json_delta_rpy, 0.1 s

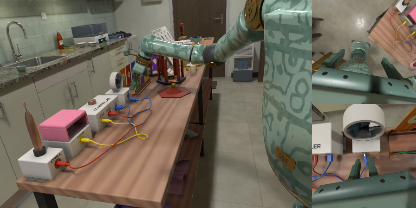R 432 -690 80, 45 -11 -88, -24 -97 0, 21. L 412 -5 437, 0 0 -100, 0 -100 0, 110. Base. Camera 444 366 406, -10 -92 -37, -99 14 -9

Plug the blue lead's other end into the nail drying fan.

{"right": {"position": {"x": 0.7, "y": -0.1, "z": -7.2}, "rotation": {"roll": 0.0, "pitch": 0.0, "yaw": -0.3}}}
